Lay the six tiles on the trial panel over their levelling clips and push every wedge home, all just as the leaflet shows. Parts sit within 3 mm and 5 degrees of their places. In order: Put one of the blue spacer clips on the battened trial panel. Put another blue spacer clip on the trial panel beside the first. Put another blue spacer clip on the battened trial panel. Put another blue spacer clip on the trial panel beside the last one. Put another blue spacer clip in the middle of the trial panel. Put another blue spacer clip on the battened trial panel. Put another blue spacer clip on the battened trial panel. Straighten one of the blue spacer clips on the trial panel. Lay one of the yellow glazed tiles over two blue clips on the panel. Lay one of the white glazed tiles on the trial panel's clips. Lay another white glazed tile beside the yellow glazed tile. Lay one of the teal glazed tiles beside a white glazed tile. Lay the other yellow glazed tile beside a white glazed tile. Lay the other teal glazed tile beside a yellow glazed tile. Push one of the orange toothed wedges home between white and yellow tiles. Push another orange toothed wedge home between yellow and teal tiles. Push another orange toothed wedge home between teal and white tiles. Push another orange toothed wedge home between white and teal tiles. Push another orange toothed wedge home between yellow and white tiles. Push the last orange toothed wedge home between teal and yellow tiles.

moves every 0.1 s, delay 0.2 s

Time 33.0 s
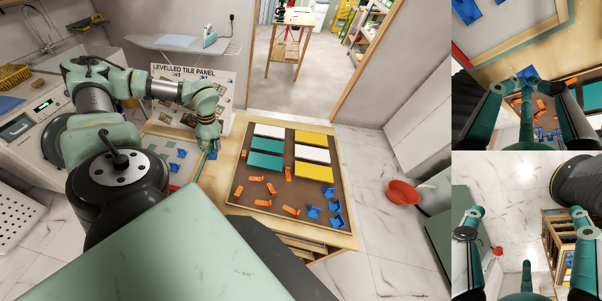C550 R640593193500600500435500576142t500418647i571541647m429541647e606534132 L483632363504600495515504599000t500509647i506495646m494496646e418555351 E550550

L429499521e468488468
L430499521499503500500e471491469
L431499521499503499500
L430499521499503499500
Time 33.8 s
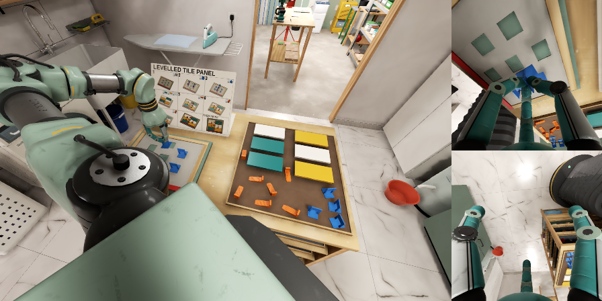C550 R640594193500600500435500576142t500418647i571541647m429541647e606534132 L435632378506600493521506598000t500509647i506495646m494496646e395545329 E550550

L463524511e504510507
L478522507t499490495m507506496e505512509
L489516503t499490494m507506495
L496508500t499490494
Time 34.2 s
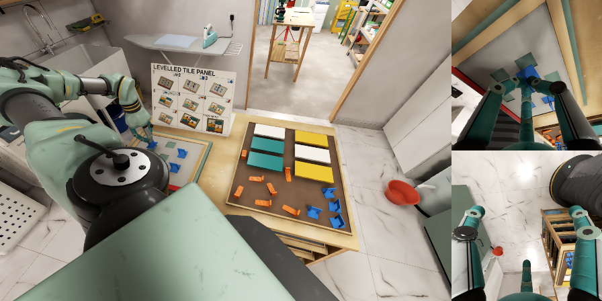C550 R640594194500600500435500576142t500418647i571541647m429541647e606534132 L417639384507599492524506597000t500509647i506495646m494496646e395546329 E550550

Lt499490495m508506495
Lt499490495m507506495
Lt499490495
Lt499489494
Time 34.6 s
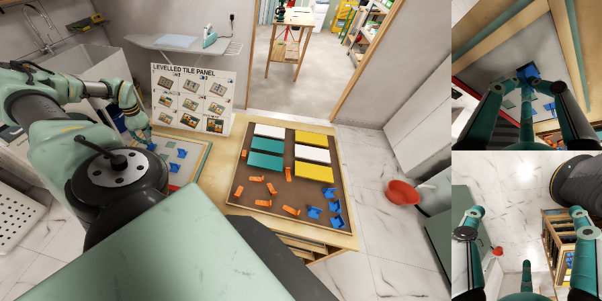C550 R640593193500600500435500576142t500418647i571541647m429541647e606534132 L414643385507600493524505597000t500509647i506495646m494496646e396548330 E550550

L500499499t499489494
Lt499489494
Lt499489495
Lt499490495
Lt499490495
Lt499489494
Lt499489495
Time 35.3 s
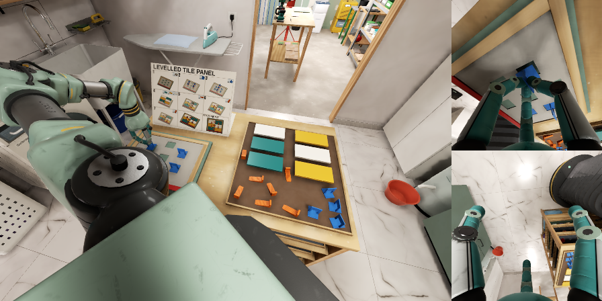C550 R640593193500600500435500576142t500418647i571541647m429541647e606534132 L414643385506600493524505597000t500509647i506495646m493496646e396548330 E550550

Lt499489495m507506496
Lt499489495
Lt499489494
L500499498t499490494
L501499498t499490494
L501499498499501500500t499490494
